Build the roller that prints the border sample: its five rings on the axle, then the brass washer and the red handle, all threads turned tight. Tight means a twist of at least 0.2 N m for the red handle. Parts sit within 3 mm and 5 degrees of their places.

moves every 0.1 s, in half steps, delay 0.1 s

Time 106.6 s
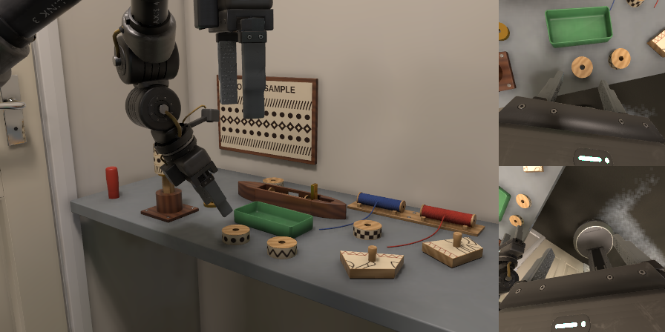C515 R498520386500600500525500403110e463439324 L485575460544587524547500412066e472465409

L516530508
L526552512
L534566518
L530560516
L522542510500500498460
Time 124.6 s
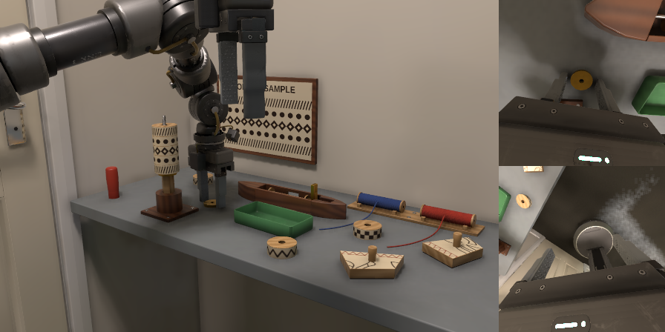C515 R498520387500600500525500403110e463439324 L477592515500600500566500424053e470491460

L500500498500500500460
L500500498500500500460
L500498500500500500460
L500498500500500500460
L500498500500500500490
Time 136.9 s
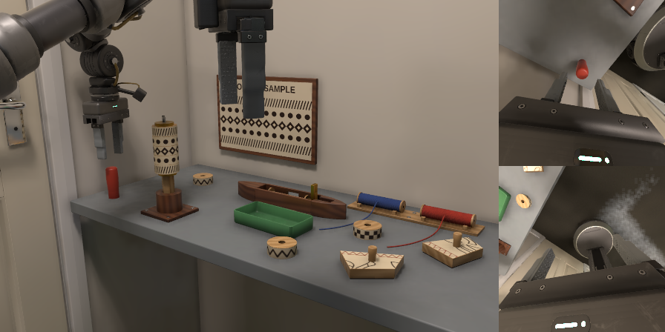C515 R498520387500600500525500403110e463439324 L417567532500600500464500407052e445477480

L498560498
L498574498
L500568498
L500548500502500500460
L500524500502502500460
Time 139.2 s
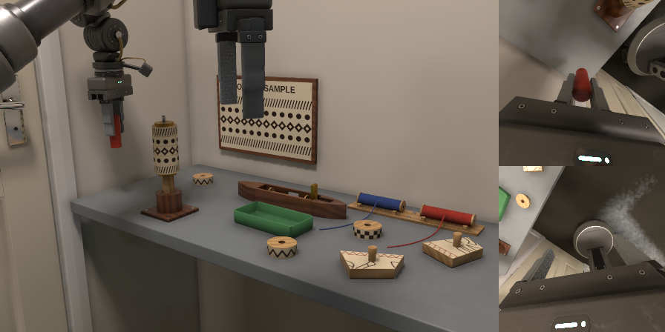C515 R498520387500600500525500403110e463439324 L423551527500600500474500403028e447466470

L546454465500464500500
L548458465500462500500
L548458465500462500500
L546458465500464500500
L546458465498462500500
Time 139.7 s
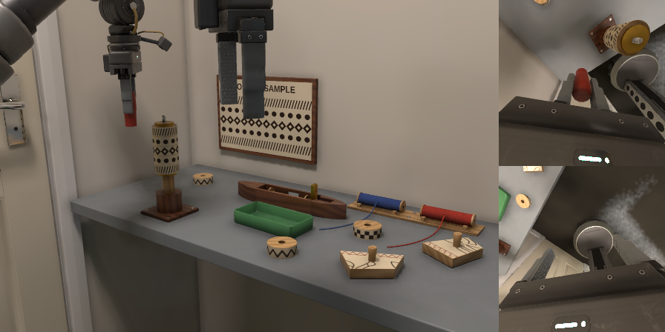C515 R498520387500600500525500403110e463439324 L435538518500600500507500400028e451457457

L546458465500462500500
L548458465500462500500e491466452
L546458465500462500500e489466456
L546460465500464498500
L542468468500466498500
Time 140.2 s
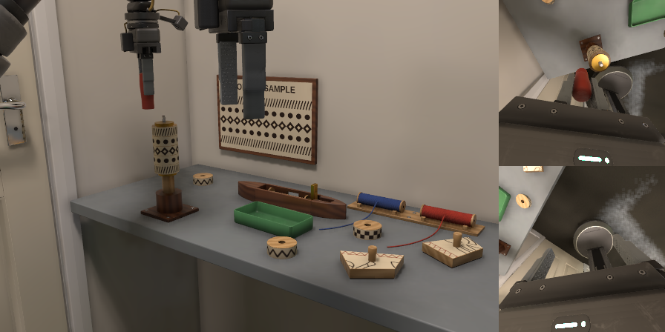C515 R498520387500600500525500403110e463439324 L447527509500600500540500408028e450449444

L534494474500472500500
L522520482498480500500
L512532490498490500500
L504530498
L502518500
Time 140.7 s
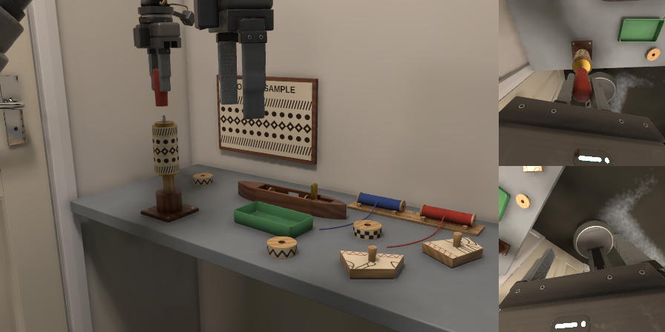C515 R498520386500600500525500403110e463439324 L455527503500600500558500419028e452447439

L500510500
L500504498
hold
L500502500
hold
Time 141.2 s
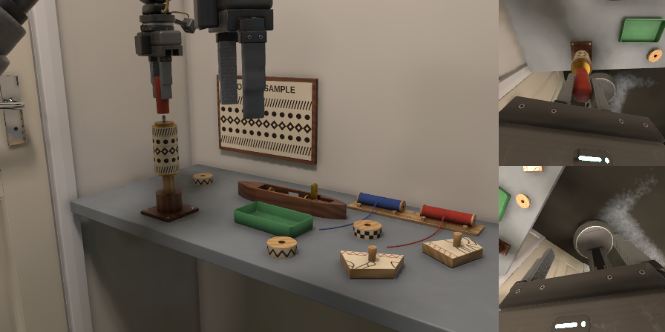C515 R498520386500600500525500403110e463439324 L455530503500600500558500419028e453449439

hold
hold
L498502500
L498504500
L500508500
L500508498
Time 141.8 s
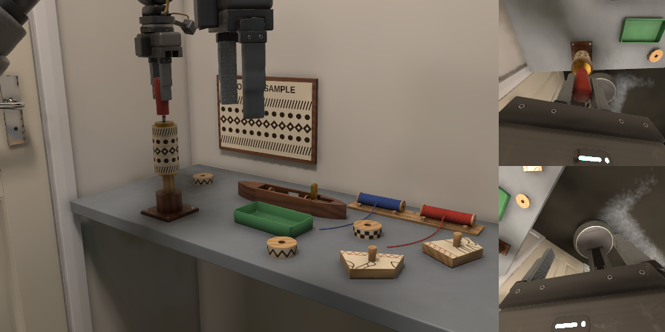C515 R498520386500600500525500403110e463439324 L455531503500600500558500419028e453449440

L500506498
hold
hold
L500506500
L500512500502506500500
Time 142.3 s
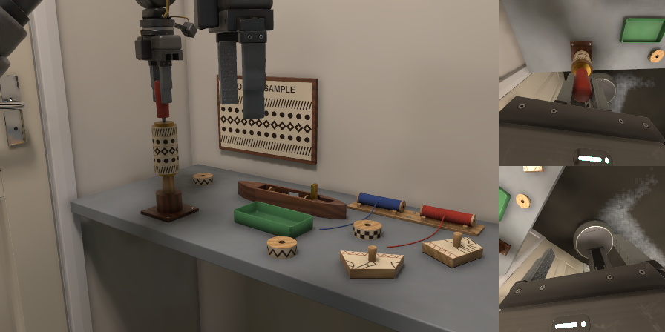C515 R498520387500600500525500403110e463439324 L455532503500600500558500419028e454450440

L500510500500540500500
L500504500500578500500
L500502500500600500500
L500502500500606500500e502502500
L500502500500606500500
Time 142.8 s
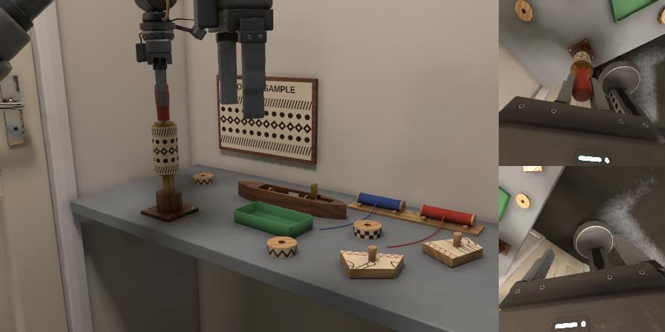C515 R498520386500600500525500403110e463439324 L455533503500600500508500400028e457453440

L500502500500604500500e500502500
L500502500500602500500e496498500
L500502500500604500500
L500502500500604500500e500500500
L500502500500604500500e498498500
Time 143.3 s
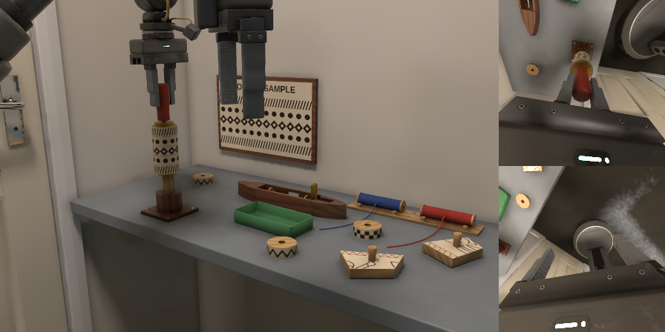C515 R498520386500600500525500403110e463439324 L455533503500600500425500434028e457453440

L500502500500604500500e500500500
L500502500500604500500e498498500
L500502500500606500500
L500502500500606500500e510510502
L500502500500604500500e502502502
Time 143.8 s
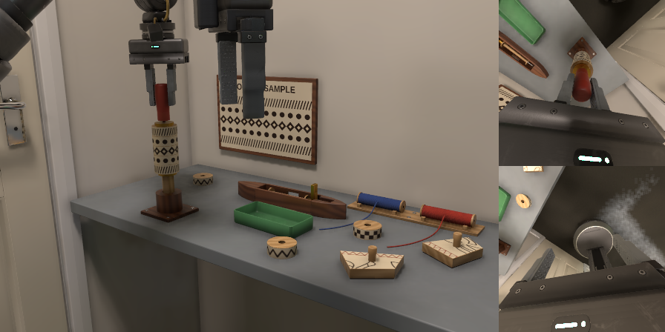C515 R498520386500600500525500403110e463439324 L455534503500600500402500520028e457453440

L500502500500598500500e498498502
L500502500500564500500
hold
hold
hold
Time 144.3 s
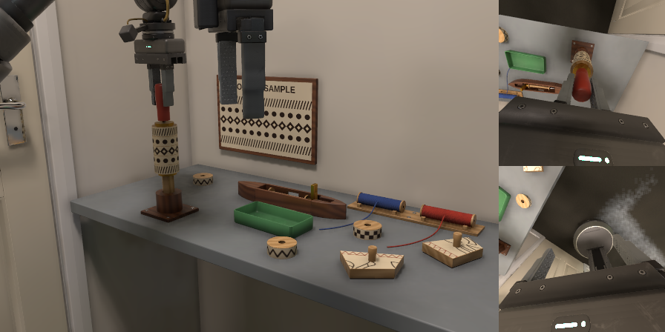C515 R498520386500600500525500403110e463439324 L455534503500600500428500569028e458454440

L500502500500500500510
hold
hold
hold
L500500500500474500500
L500498498500430500500
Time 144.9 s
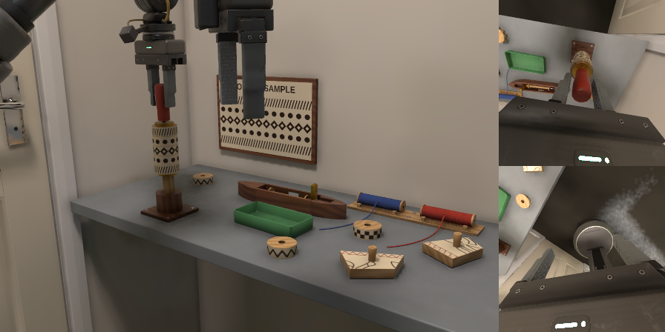C515 R498520387500600500525500403110e463439324 L455534503500600500428500569038e458454440

L498498498500396500500e482480498
L498500500500386500500
L500500500500384500500
L500500500500384500500e478480498
L500500500500384500500
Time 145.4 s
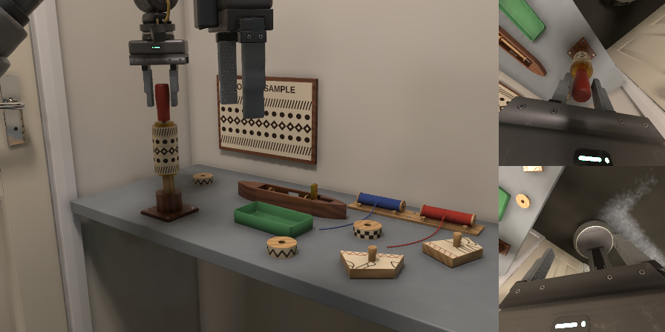C515 R498520386500600500525500403110e463439324 L455534503500600500400500494038e454450440

L500498500500384500500
L500498500500384500500e478480498
L500500498500384500500
L500500498500384500500
L500500500500384500500e476484500
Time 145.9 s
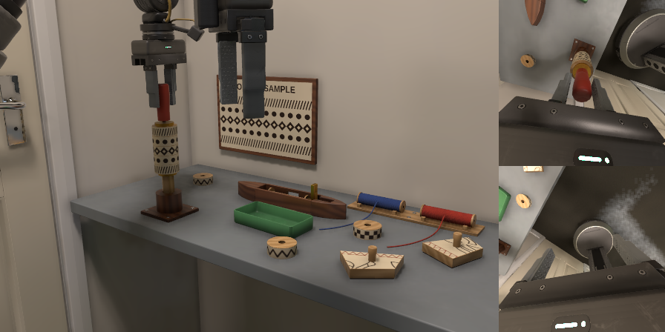C515 R498520387500600500525500403110e463439324 L455534503500600500445500416038e448445440

L500498500502384500500
L500498500500384500500
L500498500500384500500e472482504
L500500500500382500500
L500500500500382500500
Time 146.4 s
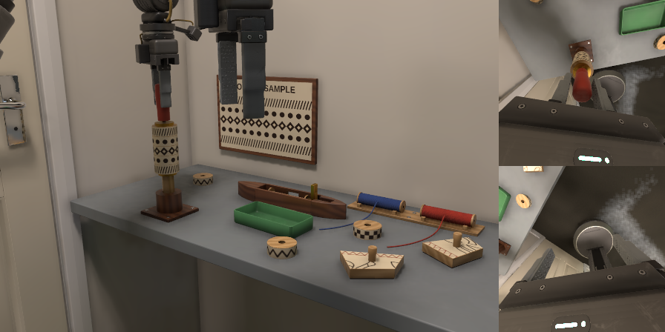C515 R498520386500600500525500403110e463439324 L455534503500600500553500415038e442441441

L500500500500384500500
L500500498500386500500e472486506
L500500498500384500500e482492504
L500498500500382500500
L500500500500382502500e504502500
